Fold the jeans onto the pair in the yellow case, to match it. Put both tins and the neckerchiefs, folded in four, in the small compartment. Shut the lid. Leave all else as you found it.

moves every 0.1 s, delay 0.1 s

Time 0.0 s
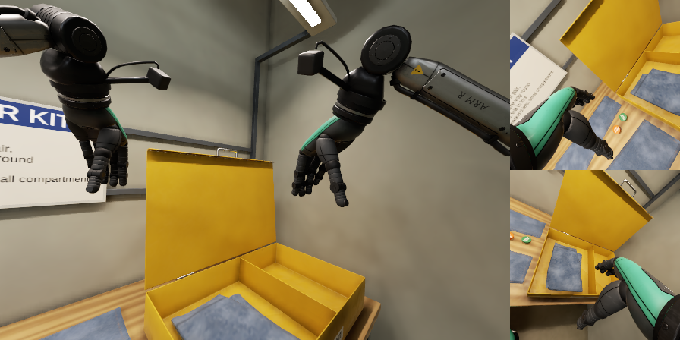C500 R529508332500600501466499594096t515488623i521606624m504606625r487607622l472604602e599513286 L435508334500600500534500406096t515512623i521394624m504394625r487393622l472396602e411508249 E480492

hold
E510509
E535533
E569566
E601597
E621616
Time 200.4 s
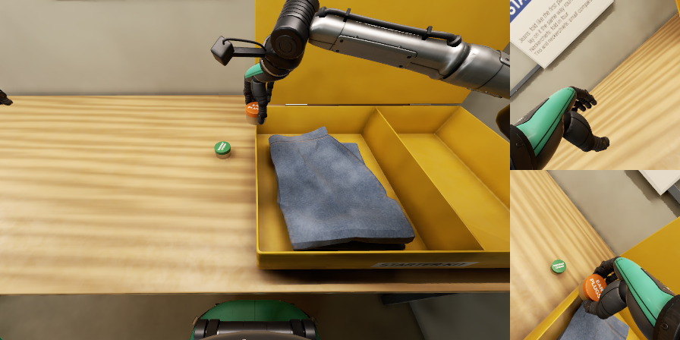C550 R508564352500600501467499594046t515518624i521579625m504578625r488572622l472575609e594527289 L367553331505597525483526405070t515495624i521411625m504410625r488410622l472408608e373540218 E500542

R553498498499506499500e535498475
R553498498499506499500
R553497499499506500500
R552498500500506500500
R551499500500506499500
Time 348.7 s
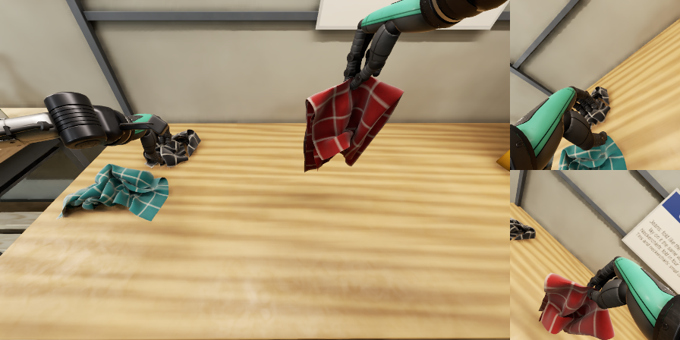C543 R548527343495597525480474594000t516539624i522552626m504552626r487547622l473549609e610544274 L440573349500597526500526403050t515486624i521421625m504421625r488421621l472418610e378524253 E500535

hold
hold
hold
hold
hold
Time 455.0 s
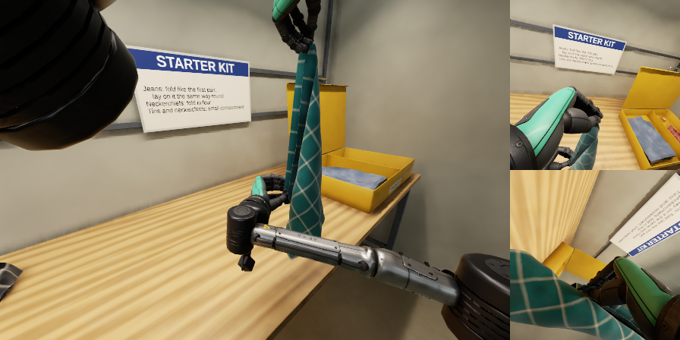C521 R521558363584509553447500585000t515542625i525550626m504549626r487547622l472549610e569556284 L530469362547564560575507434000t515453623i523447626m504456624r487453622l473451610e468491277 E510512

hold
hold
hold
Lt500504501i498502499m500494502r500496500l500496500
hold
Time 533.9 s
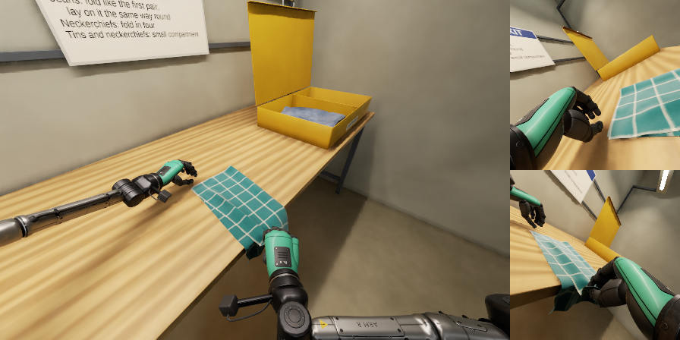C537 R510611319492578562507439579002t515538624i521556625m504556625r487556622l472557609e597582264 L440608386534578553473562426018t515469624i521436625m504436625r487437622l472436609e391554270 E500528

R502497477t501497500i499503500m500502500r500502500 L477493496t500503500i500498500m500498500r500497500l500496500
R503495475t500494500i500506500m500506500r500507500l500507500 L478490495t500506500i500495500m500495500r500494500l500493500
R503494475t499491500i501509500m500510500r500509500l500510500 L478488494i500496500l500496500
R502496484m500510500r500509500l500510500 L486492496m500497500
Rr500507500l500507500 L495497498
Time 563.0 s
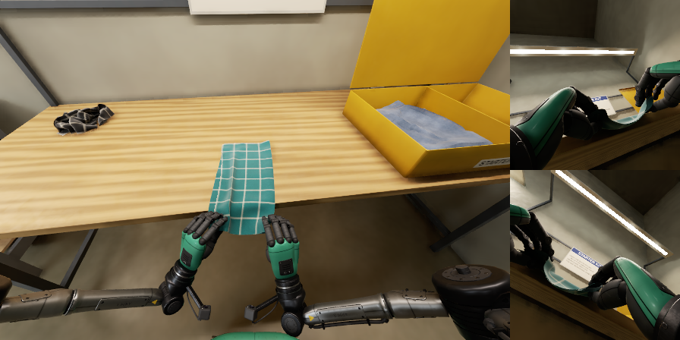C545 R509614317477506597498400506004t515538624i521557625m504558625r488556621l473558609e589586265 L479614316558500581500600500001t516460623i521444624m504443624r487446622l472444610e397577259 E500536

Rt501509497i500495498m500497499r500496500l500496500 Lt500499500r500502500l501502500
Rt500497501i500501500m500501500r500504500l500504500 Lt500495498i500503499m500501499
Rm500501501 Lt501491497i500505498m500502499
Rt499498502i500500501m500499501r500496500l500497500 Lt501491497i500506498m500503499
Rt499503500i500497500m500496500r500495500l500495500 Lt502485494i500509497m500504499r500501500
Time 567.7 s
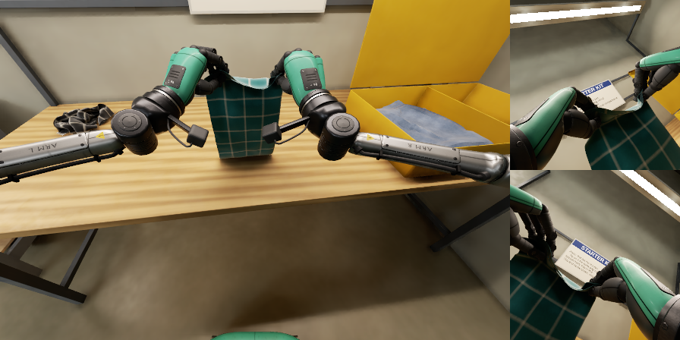C545 R515530364472536589489407534000t513542626i524550626m503552628r487547622l472549610e608539277 L483530360543536583483593468000t515457622i521443625m505445624r487449622l473447609e386535268 E500536

R505464500498494499500 L505464498498494501500
R508464498498494499500e509479490 L509465494498493501500e508475509
R510465497498493499500e510478488 L512465492498493501500e510473509
R513466496498493499500e510479486 L515465489498493501500
R515466495498493499500 L517466487498493501500
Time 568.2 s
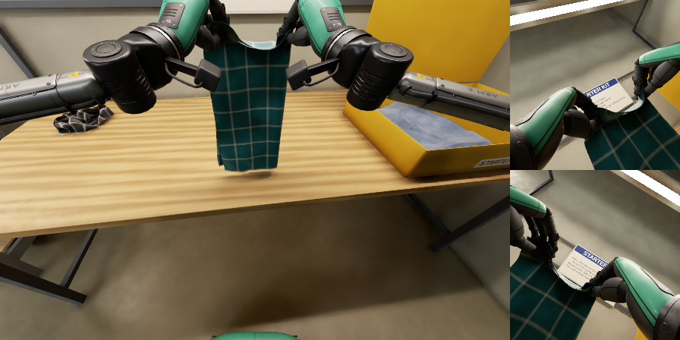C545 R518512364464541584483409537000t513542626i524550626m503552628r487547622l472549610e613529271 L487511358533541585486591462000t515457622i521443625m505445624r487449622l473447609e391522273 E500536

R517466493498493499500 L519466484498493501500
R519467492498493499500 L521466483498492501500
R520467490498493499500 L523467480497492500500e527469512
R521467489497493499500 L524467478498493500500e528468509
R521469488497493499500 L524468476498493501500
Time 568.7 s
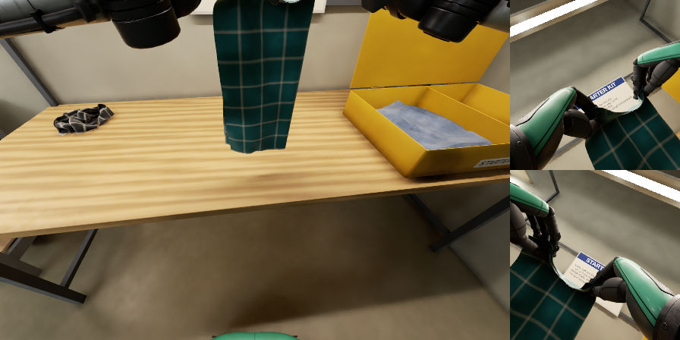C545 R527494359454545577476411538000t513542626i524550626m503552628r487547622l472549610e618518261 L497493349520545587491589456000t515457622i521443625m505445624r487449622l473447609e403507279 E500536

R520470487498494499500 L522470475498494501500
R513480491499496500500 L514481483499496501500
L505492494
hold
R498501502
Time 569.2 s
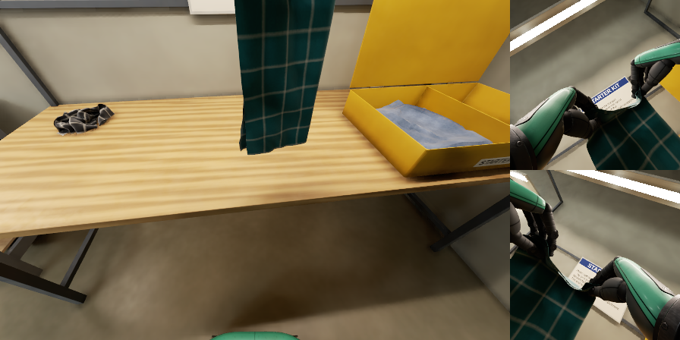C545 R534484355449546572473411538000t513542626i524550626m503552628r487547622l472549610e620512254 L505483341513547587493588454000t515457622i521443625m505445624r487449622l473447609e412500281 E500536

L499500500
hold
R501499498
hold
hold
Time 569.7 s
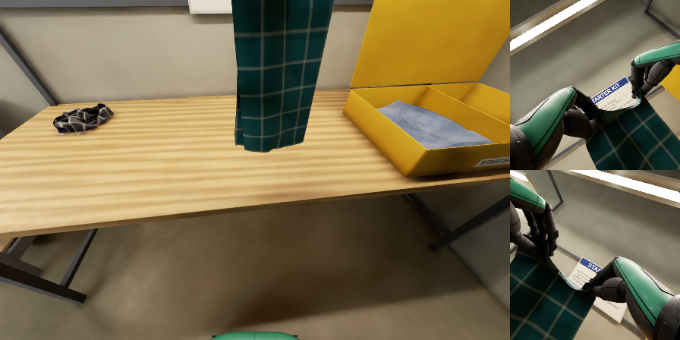C545 R534484354449547572473411538000t513542626i524550626m503552628r487547622l472549610e620512254 L505484341513547587493588454000t515457622i521443625m505445624r487449622l473447609e412500281 E500536

hold
R500499499
R500499499
E492490
E475470
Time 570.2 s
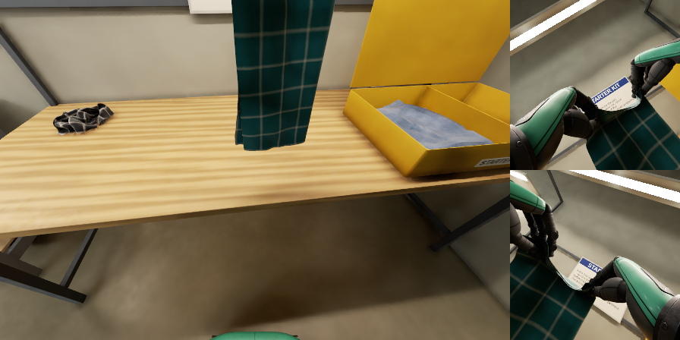C545 R534484354449547572473412538000t513542626i524550626m503552628r487547622l472549610e620512254 L504484341513547587493588454000t515457622i521443625m505445624r487449622l473447609e412500281 E500536

E461452
E460451
hold
hold
hold
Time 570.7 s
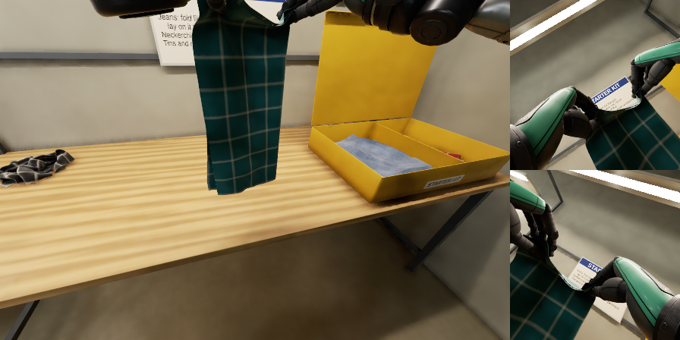C533 R513488356438547563467412533000t513542626i524550626m503552628r487547622l472549610e614516271 L486488338499547588500588453000t515457622i521443625m505445624r487449622l473447609e405504264 E491525

hold
hold
hold
hold
hold
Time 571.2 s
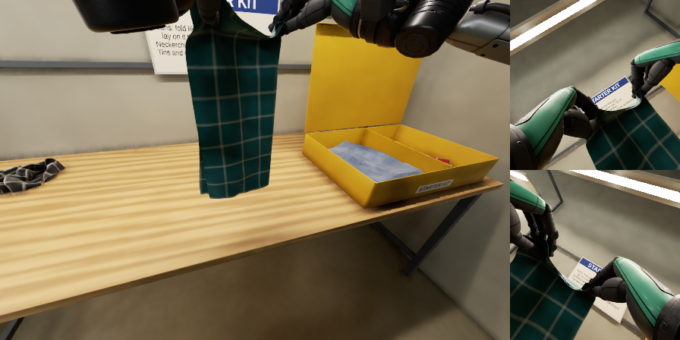C533 R512488356437547562467412533000t513542626i524550626m503552628r487547622l472549610e614516272 L485488338498547588501588453000t515457622i521443625m505445624r487449622l473447609e404504263 E490524

hold
hold
hold
hold
hold
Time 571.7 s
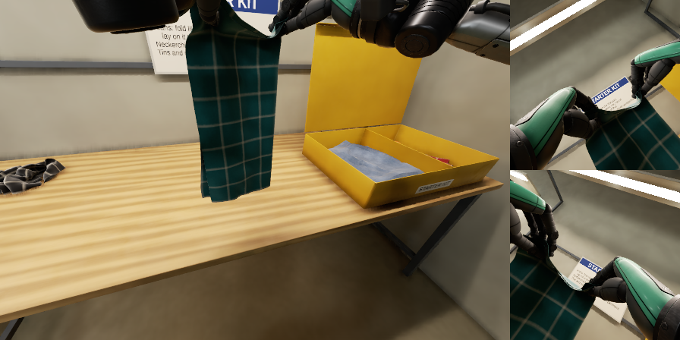C533 R512488356437547562467412533000t513542626i524550626m503552628r487547622l472549610e614516272 L485488338498547588501588453000t515457622i521443625m505445624r487449622l473447609e404504263 E490524

hold
hold
hold
hold
hold
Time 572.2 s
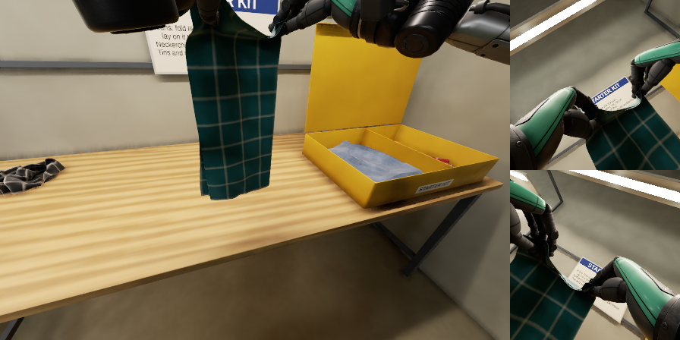C533 R512488356437547562467412533000t513542626i524550626m503552628r487547622l472549610e614516272 L485488338498547588501588453000t515457622i521443625m505445624r487449622l473447609e404504263 E490524

B500499500
B502496499
B504492498
B506487497
B508482496
B511477495
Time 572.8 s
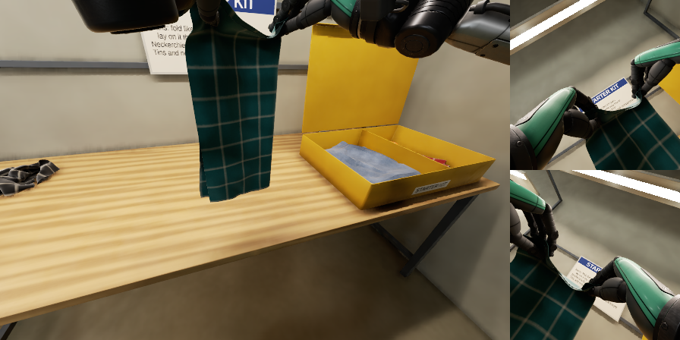C533 R512488356437547562467412533000t513542626i524550626m503552628r487547622l472549610e614516272 L485488338498547588501588453000t515457622i521443625m505445624r487449622l473447609e405504263 E490524

B513472494
B515468493
B517463492
B519459491
B521454490
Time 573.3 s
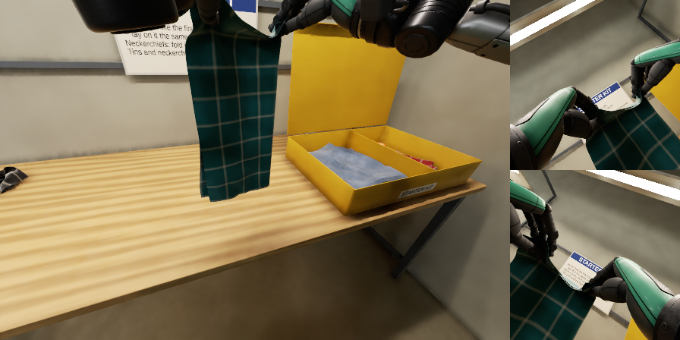C533 R512488356437547562467412533000t513542626i524550626m503552628r487547622l472549610e614516272 L485488338498547588501588453000t515457622i521443625m505445624r487449622l473447609e405504263 E490524

B523451489
B524447488
B525444487
B527441487
B528439487
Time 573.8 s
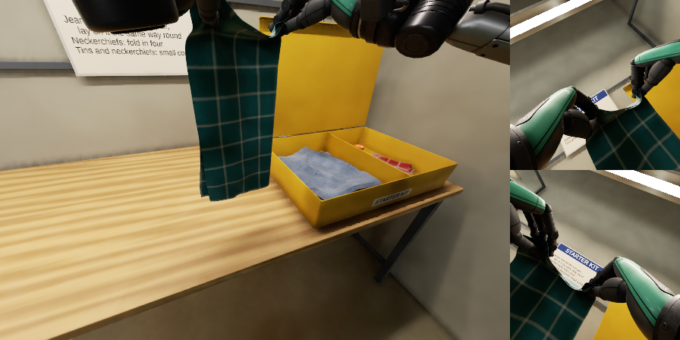C533 R512488356437547562467412533000t513542626i524550626m503552628r487547622l472549610e614516272 L485488338498547588501588453000t515457622i521443625m505445624r487449622l473447609e404504263 E490524

B529437486
B530435485
B530434485
B530433485
B531432485
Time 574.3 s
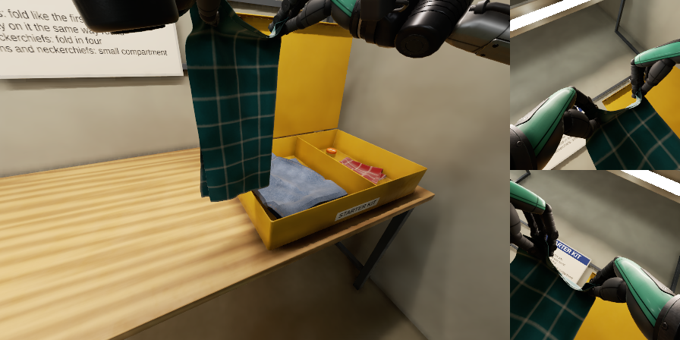C533 R512489356437547562467412533000t513542626i524550626m503552628r487547622l472549610e614516271 L485488338498547588501588453000t515457622i521443625m505445624r487449622l473447609e404504263 E490524

B531431485
B531432485
B531433485
B531433485
B530434485
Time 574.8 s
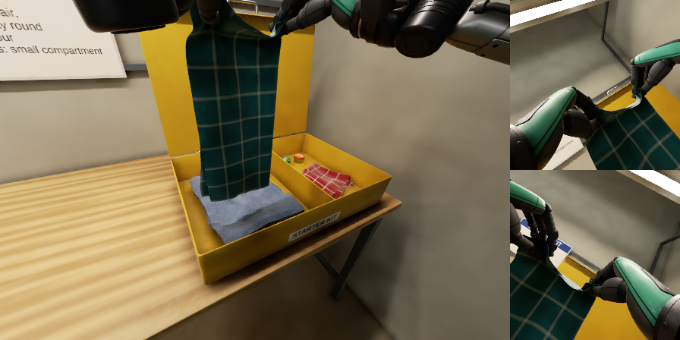C533 R512489356437547562467412533000t513542626i524550626m503552628r487547622l472549610e614516272 L485488338498547588501588453000t515457622i521443625m505445624r487449622l473447609e404504263 E490524

B529437486
B528439486
B527441487
B525444488
B524447488
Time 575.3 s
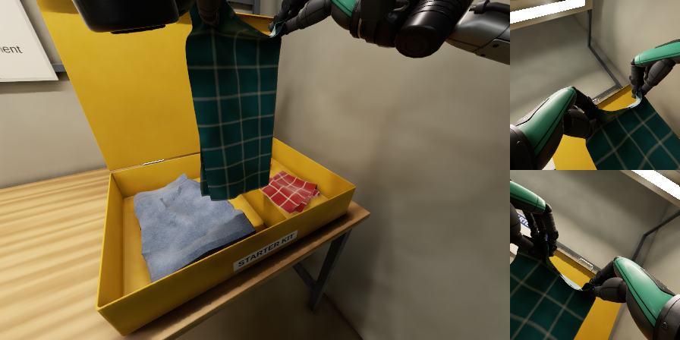C533 R512489356437547562467412533000t513542626i524550626m503552628r487547622l472549610e614516271 L486488338498547588501588453000t515457622i521443625m505445624r487449622l473447609e404504263 E490524

B523450488
B521454490
B519458491
B518462491
B516467492
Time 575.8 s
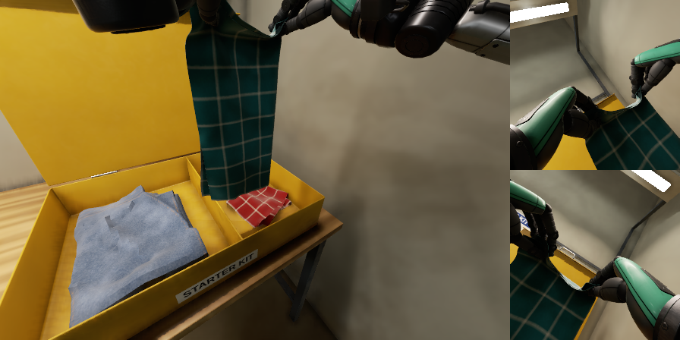C533 R512489356437547562467412533000t513542626i524550626m503552628r487547622l472549610e614516271 L486488338498547588501588453000t515457622i521443625m505445624r487449622l473447609e404504263 E490524

B513471494
B511476495
B509481496
B506486497
B504491498
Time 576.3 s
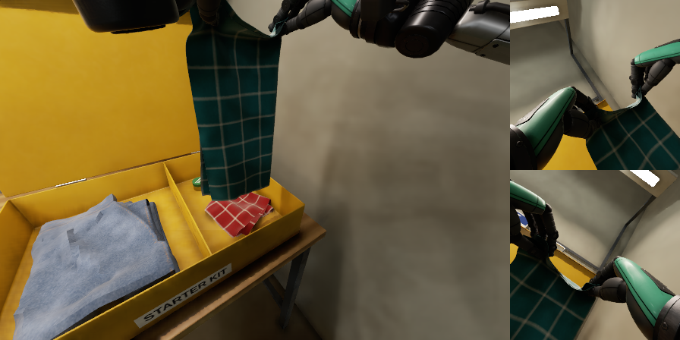C533 R512489356437547562467412533000t513542626i524550626m503552628r487547622l472549610e614516271 L486488338498547588501588453000t515457622i521443625m505445624r487449622l473447609e404504263 E490524

hold
hold
hold
hold
hold
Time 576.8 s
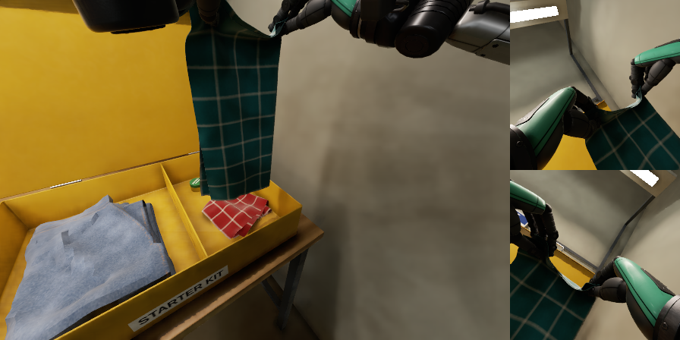C533 R512488356437547562467412533000t513542626i524550626m503552628r487547622l472549610e614516272 L485488338498547588501588453000t515457622i521443625m505445624r487449622l473447609e404504263 E490524

hold
hold
hold
hold
hold
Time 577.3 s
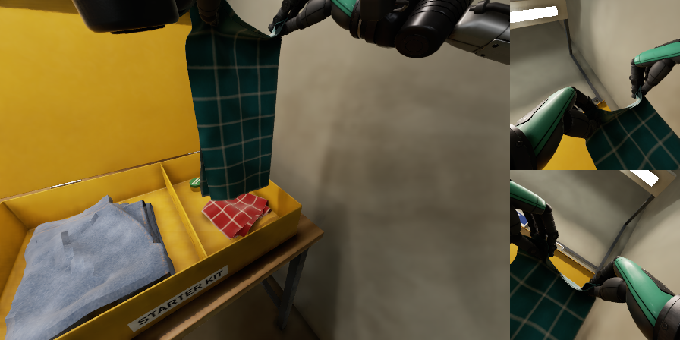C533 R512488356437547562467412533000t513542626i524550626m503552628r487547622l472549610e614516272 L485488338498547588501588453000t515457622i521443625m505445624r487449622l473447609e404504263 E490524

hold
hold
hold
hold
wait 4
R498507498499500499500 L498507499499500500500
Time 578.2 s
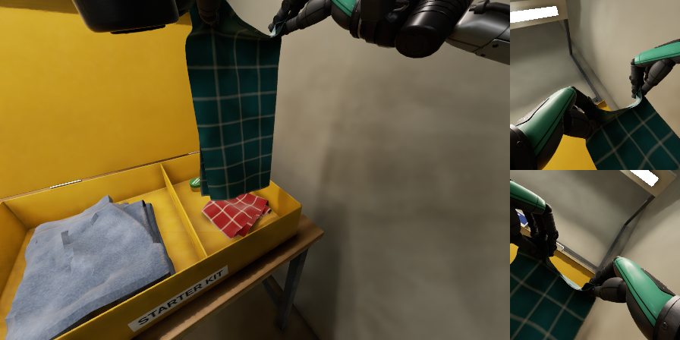C533 R512488356437547562467412533000t513542626i524550626m503552628r487547622l472549610e614516272 L485488338498547588501588453000t515457622i521443625m505445624r487449622l473447609e404504263 E490524

R496515497 L496515498498500500500
R495519498499500498500 L495519498498500500500
R495519498498501498500 L495520498498501500500
R496520498498501498500 L496520498497501500500
R496520498498500498500 L496520499497500500500e494505498
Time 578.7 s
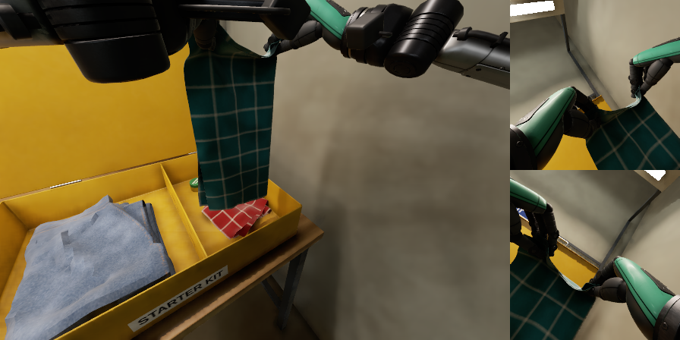C533 R510498355440550562465414536000t513542626i524550626m503552628r487547622l472549610e615520273 L483498337499550586500586450000t515457622i521443625m505445624r487449622l473447609e401509263 E490524

R497520498498500498500 L498520499497500500500e495505499
R498520499 L499520499e496506500
R499522499498500498500 L499522500497500500500e496507501
R499524500 L499523500497500500500e499507502
R499524500498500498500 L499524500497500500500
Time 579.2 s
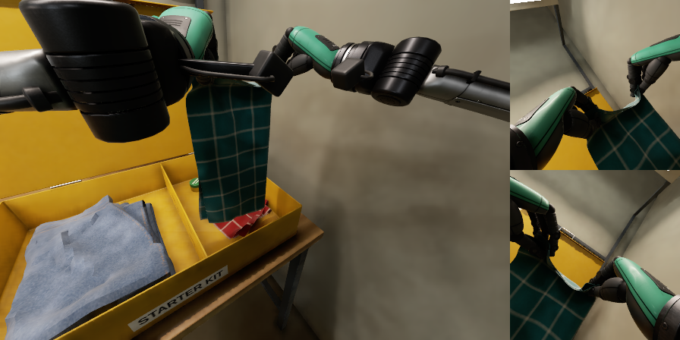C533 R509510355441554560462416539000t513542626i524550626m503552628r487547622l472549610e616525273 L482510337499554584500584446000t515457622i521443625m505445624r487449622l473447609e399512263 E490524

R499525500498500498500 L499525501
R499521501 L500522501498500500500
R499520502499500498500 L499520502497500500500
R497517504498500498500 L497516504
R495513507 L495513507498500500500e497504499
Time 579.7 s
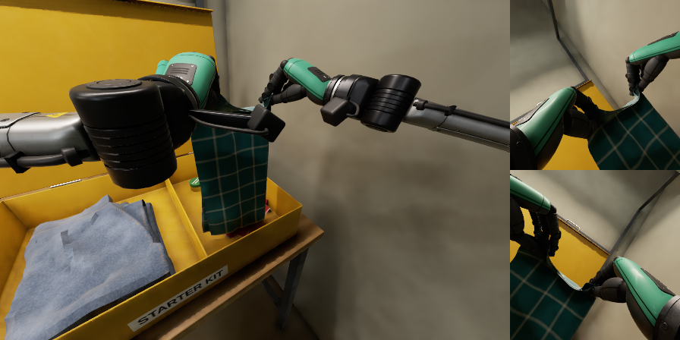C533 R508521356443558559459418541000t513542626i524550626m503552628r487547622l472549610e616528274 L482521338499558582500582442000t515457622i521443625m505445624r487449622l473447609e398517264 E490524

R492511511499500499500 L492511511e495503497
R490510514499500499500 L489509515499500500500
R488510516499500499500 L488509516498500500500
R489510516499500499500 L489510515498500500500
R490510514499500499500 L490511514498500500500
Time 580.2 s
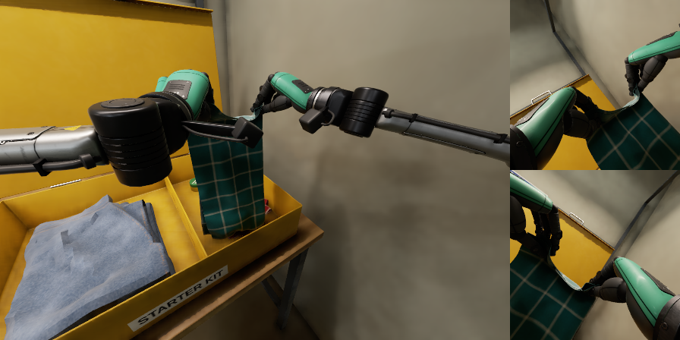C533 R503527363444560557458420543000t513542626i524550626m503552628r487547622l472549610e611529281 L477527345499560580500580440000t515457622i521443625m505445624r487449622l473447609e396520263 E490524

R491512513498500498500e489496511 L491512513498500500500
R491513512498500498500e490497510 L491512513498500500500
R491512512499500498500e490500510 L491513512498500500500
R492515512498501498500e489504511 L491515512498500500500
R492513513e491503509 L492513513498500500500
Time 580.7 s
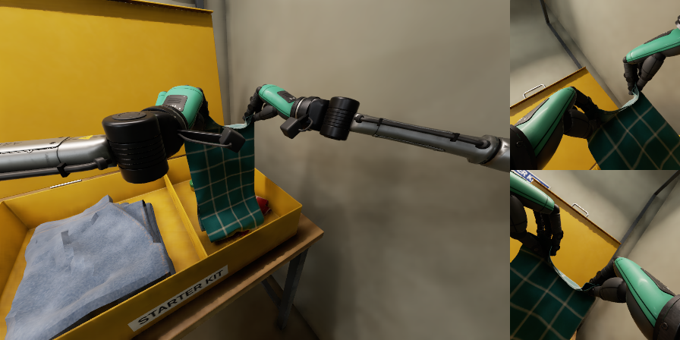C533 R498535370446564555455423545000t513542626i524550626m503552628r487547622l472549610e605529286 L472534352499563577500577437000t515457622i521443625m505445624r487449622l473447609e394524263 E490524

R492515512499500499500e489503510 L492515512497500500500
R491515512498500498500e490503509 L491515512
R491514512498500498500e488504510 L490514512498500500500
R491516512e489504509 L491516512
R491514512499500499500e488503509 L491514513498500500500
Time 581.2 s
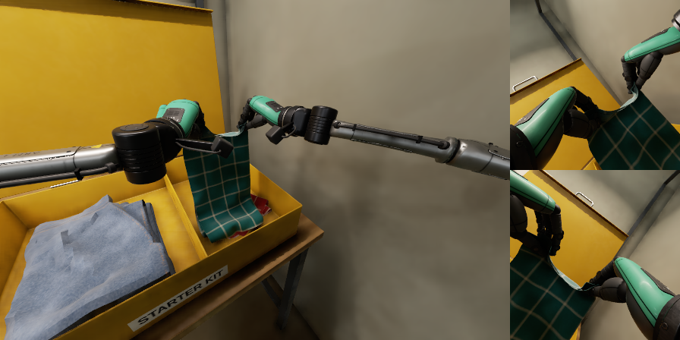C533 R493543377448567553453425547000t513542626i524550626m503552628r487547622l472549610e599531292 L467542359499567575500575433000t515457622i521443625m505445624r487449622l473447609e393527263 E490524

R492516513498500498500 L492515513497500500500
R491516513498500498500 L491515513
R491515513 L491515513498500500500e500505501
R490515513499500499500 L490516513e501502501
R490515514499501498500 L490516514498500500500e500504501
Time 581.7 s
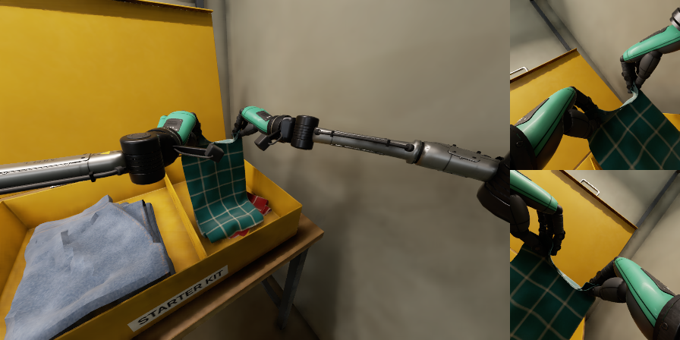C533 R488552384449570551451428550000t513542626i524550626m503552628r487547622l472549610e591533297 L462551367499570572500572430000t515457622i521443625m505445624r487449622l473447609e394530263 E490524

R490516514499501498500 L490516514e501506502
R490518514499500499500 L490516514498500499500
R491516514499500499500 L490515514498500499500
R491517513498500499500 L490517513498500500500
R491515513499500499500 L491516513
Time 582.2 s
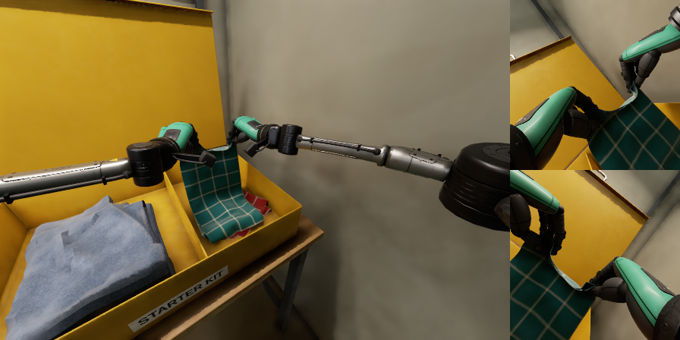C533 R483561392451572549449431552000t513542626i524550626m503552628r487547622l472549610e582536301 L457560374500572569501569428000t515457622i521443625m505445624r487449622l473447609e394533265 E490524

R491515512499500498500 L492516512498500500500
R492515511 L492515511498500500500
R493514510499500499500 L492514510498500500500
R494514509498501499500 L493514509498500500500
R494513509498501498500 L494513509498500500500e504502504
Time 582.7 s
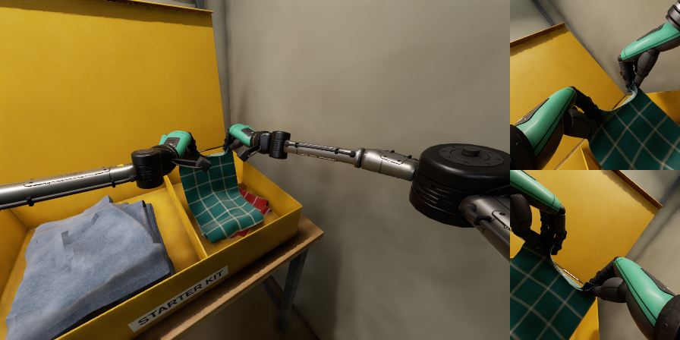C533 R479569398453575547448433553000t513542626i524550626m503552628r487547622l472549610e572537304 L453569380500575566501566425000t515457622i521443625m505445624r487449622l473447609e396537267 E490524

R494514508499500498500 L495513508498500500500e504501504
R495512506499500498500 L495511506498500500500
R498507503 L497508503
R500501501
hold
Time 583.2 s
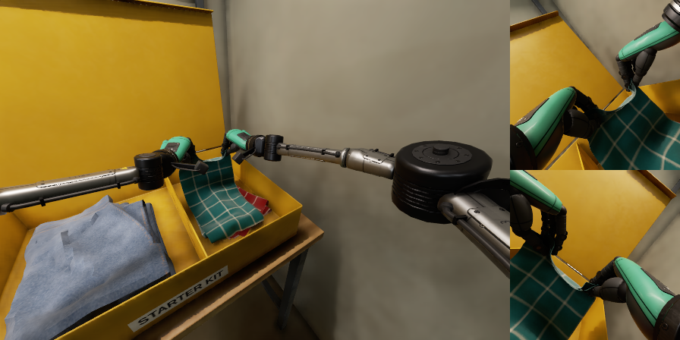C533 R477574401455577546446436555000t513542626i524550626m503552628r487547622l472549610e567538305 L451574383500577564500564423000t515457622i521443625m505445624r487449622l473447609e397538268 E490524

hold
hold
hold
R500500501
R499500501
hold
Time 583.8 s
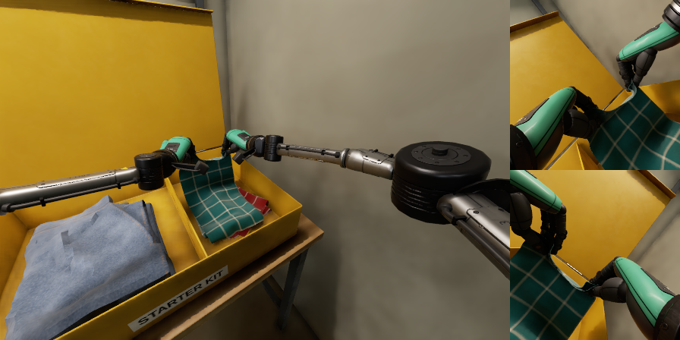C533 R477574401455577546446436555000t513542626i524550626m503552628r487547622l472549610e566538305 L451574383500577564501564423000t515457622i521443625m505445624r487449622l473447609e397538268 E490524

hold
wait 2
R503502496499500500500 L502502496499500500500
R505504492499500499500 L504505492498500500500
R506505490499500498500 L506507490498500500500
R507505489498500498500 L507507489498500500500
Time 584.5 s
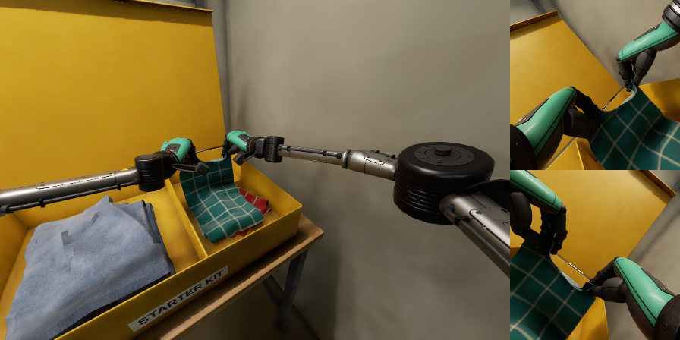C533 R478576399456578545446437555000t513542626i524550626m503552628r487547622l472549610e570538305 L452575381500578563500563422000t515457622i521443625m505445624r487449622l473447609e397538267 E490524

R508505488498500498500 L508506488497500500500
R509506486498500498500 L509506487497500500500
R510506484498501498500 L510506485498501500500
R511505483 L510506484498501500500e498497498
R511505483498500499500 L511506484497501500500
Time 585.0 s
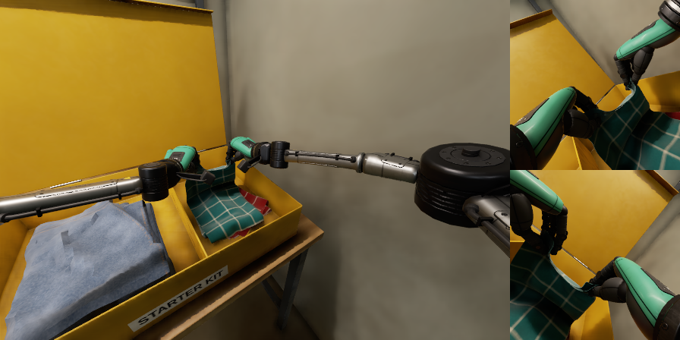C533 R483579392459580543444441558000t513542626i524550626m503552628r487547622l472549610e579538302 L457579374501580560500560420000t515457622i521443625m505445624r487449622l473447609e396538266 E490524

R511507483498500498500 L511506484497501500500
R511508483498501498500 L511508483497501500500
R511510482498501498500 L510509483
R511509482498501498500 L510510483498501501500
R511510482 L511511483497501501500
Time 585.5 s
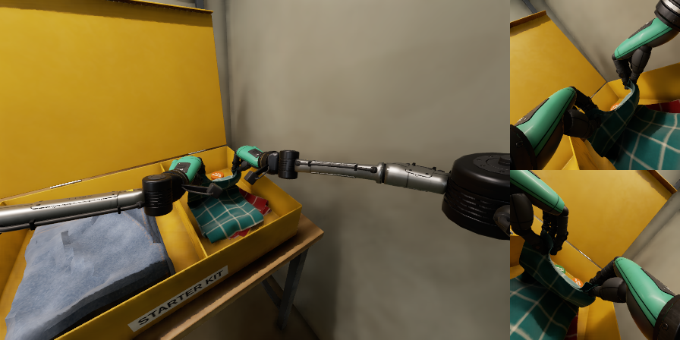C533 R489584383462583541443444561000t513542626i524550626m503552628r487547622l472549610e588539299 L462584365501583556499556417000t515457622i521443625m505445624r487449622l473447609e395540266 E490524

R511512483498500498500 L511511484497501500500e501501501
R510512484498500498500 L510511485497501500500e501501501
R510511484498501498500 L509511485e501502501
R510511485498501499500 L510511485497500500500
R509511486498501499500 L509510487497501500500
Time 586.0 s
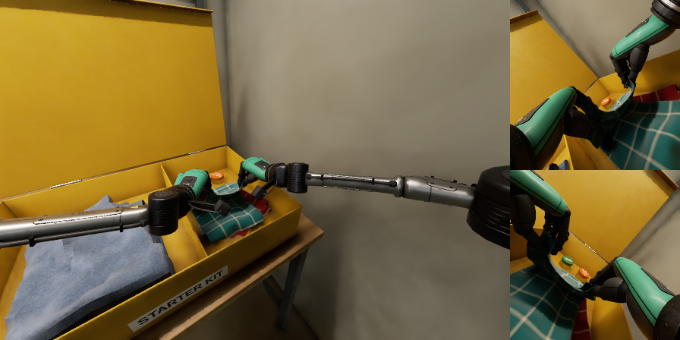C533 R495590373465585539443448563000t513542626i524551626m503552628r487547622l472549610e595542295 L468590356502585552497552415000t515457622i521443625m505445624r487449622l473447609e396541266 E490524

R509510486498500498500e509499494 L509511487498501500500
R509511486498500498500e509497494 L508511487498501500500
R509510488498501498500 L509510488497501500500
R508510488 L509509489
R508508488499500499500 L508509489499500500500
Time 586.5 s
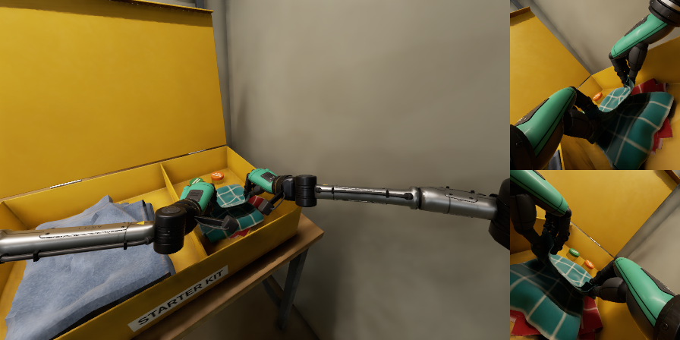C533 R499596366468587537442451566000t513542626i524551626m503552628r487547622l472549610e600543291 L473596350502588548496548412000t515457622i521443625m505445624r487449622l473447609e397543267 E490524

R508507489 L507508488499500500500
R507506490499500499500 L507507489
R504504493 L504504494499500500500
L501501498
hold
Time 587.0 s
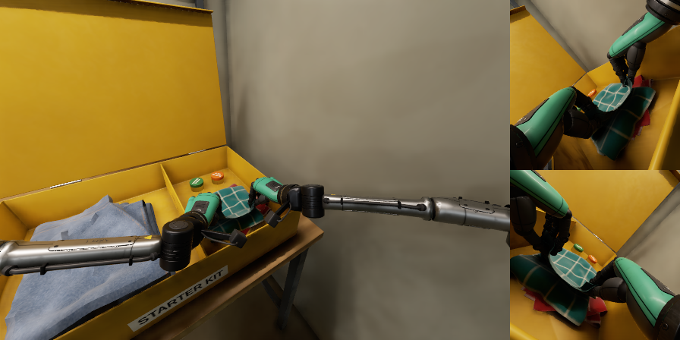C533 R503599362469588536442453566000t513542626i524551626m503552628r487547622l472549610e603544289 L476599345502588547496547412000t515457622i521443625m505445624r487449622l473447609e397545268 E490524

hold
R500500500
L501499499
R503500497499500500500 L503500496
R506500494 L505500493499500500500
R508499492499500499500 L506500491e503497503
